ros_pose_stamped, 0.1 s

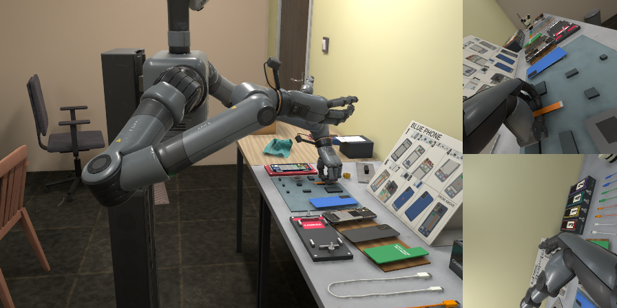R 433 -251 432, 61 77 17, 76 -51 -42, 96, tips 17 -13 122, 29 106 123, 6 107 125, -18 107 121. L 566 204 11, 0 -1 -100, -35 94 -1, 6, tips 17 -30 108, 25 -62 109, 6 -44 75, -13 -40 67. Base. Camera 160 -1278 610, 3 95 -31, 100 -3 1
right_pose: {position: {x: 0.4328, y: -0.2513, z: 0.4322}, orientation: {x: -0.626, y: -0.148, z: -0.601, w: 0.475}}
right_gripper: {position: 0.0960}
right_thumb: {thumb_x: 0.0168, thumb_y: -0.0127, thumb_z: 0.1219}
right_index: {index_x: 0.0291, index_y: 0.1060, index_z: 0.1235}
right_middle: {middle_x: 0.0056, middle_y: 0.1070, middle_z: 0.1246}
right_ring: {ring_x: -0.0180, ring_y: 0.1068, ring_z: 0.1211}
left_pose: {position: {x: 0.5665, y: 0.2043, z: 0.0106}, orientation: {x: 0.179, y: -0.984, z: 0.003, w: 0.003}}
left_gripper: {position: 0.0062}
left_thumb: {thumb_x: 0.0175, thumb_y: -0.0302, thumb_z: 0.1079}
left_index: {index_x: 0.0253, index_y: -0.0621, index_z: 0.1087}
left_middle: {middle_x: 0.0056, middle_y: -0.0436, middle_z: 0.0748}
left_ring: {ring_x: -0.0131, ring_y: -0.0404, ring_z: 0.0669}
base: {forward: 0.0000, left: 0.0000, turn_left: 0.000}

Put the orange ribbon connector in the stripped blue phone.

right_pose: {position: {x: 0.4325, y: -0.2517, z: 0.4321}, orientation: {x: -0.626, y: -0.148, z: -0.601, w: 0.475}}
left_pose: {position: {x: 0.5665, y: 0.2042, z: 0.0108}, orientation: {x: 0.179, y: -0.984, z: 0.003, w: 0.002}}
left_gripper: {position: 0.0006}
left_thumb: {thumb_x: 0.0175, thumb_y: -0.0352, thumb_z: 0.1079}
left_index: {index_x: 0.0253, index_y: -0.0581, index_z: 0.1087}
left_middle: {middle_x: 0.0056, middle_y: -0.0429, middle_z: 0.0747}
left_ring: {ring_x: -0.0131, ring_y: -0.0404, ring_z: 0.0662}
